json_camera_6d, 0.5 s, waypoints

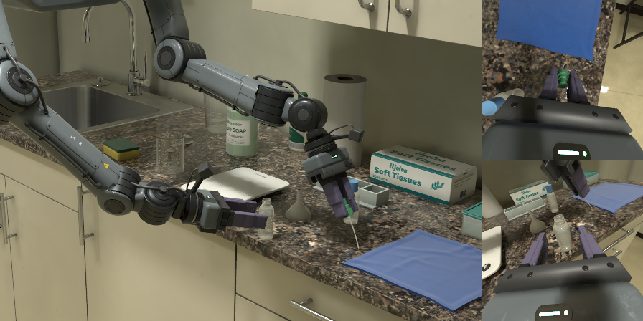R 29 111 1653, 93 13 34, 28 32 -90, 60. L 213 100 1634, 36 93 -8, -70 22 -68, 22. Base. Camera 694, 2 -95 -32
{"right": {"position": [0.029, 0.111, 1.653], "rotation": [0.228, -0.938, -0.262, 0.282, 0.321, -0.904], "gripper": 0.060}, "left": {"position": [0.213, 0.100, 1.634], "rotation": [0.613, -0.301, -0.731, -0.702, 0.217, -0.678], "gripper": 0.022}, "base": [0.000, 0.000, 0.000]}

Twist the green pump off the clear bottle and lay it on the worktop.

{"right": {"position": [-0.017, 0.093, 1.632], "rotation": [0.507, -0.850, -0.140, 0.283, 0.318, -0.905], "gripper": 0.060}, "left": {"position": [0.188, 0.134, 1.671], "rotation": [0.598, -0.327, -0.731, -0.708, 0.211, -0.674], "gripper": 0.021}, "base": [0.000, 0.000, 0.000]}
